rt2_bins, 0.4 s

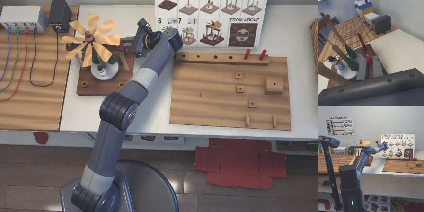R 588 -254 106, 47 78 -41, 86 -51 0, 12. Base. Camera -93 -292 1156, 34 -3 -94, -27 -96 -7

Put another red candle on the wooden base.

0 128 128 122 128 128 128 238 128 128 128
